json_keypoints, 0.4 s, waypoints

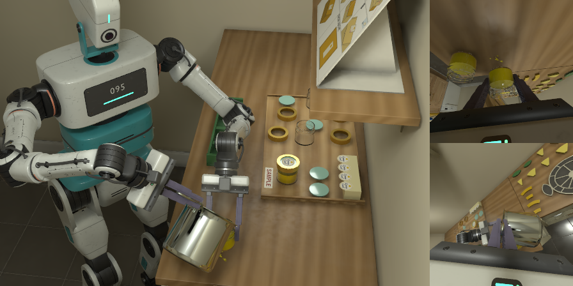R 630 -69 301, 21 68 -70, 20 -73 -66, 6. L 595 41 80, 52 -48 -71, 67 74 0, 66. Base. Camera 1497 -656 1290, -63 47 -61, 61 80 -1
{"right": {"points": [604.4, -150.9, 384.5, 627.5, -59.3, 309.4, 632.6, -78.1, 292.4]}, "left": {"points": [532.5, 97.9, 165.1, 624.0, 72.6, 80.0, 566.0, 9.0, 80.1]}, "base": [0.0, 0.0, 0.000]}

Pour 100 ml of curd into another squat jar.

{"right": {"points": [602.9, -152.5, 387.2, 626.7, -62.9, 310.4, 630.6, -77.4, 297.3]}, "left": {"points": [531.4, 98.2, 166.4, 619.6, 69.0, 81.5, 568.4, 12.9, 81.5]}, "base": [-0.2, 0.0, 0.000]}
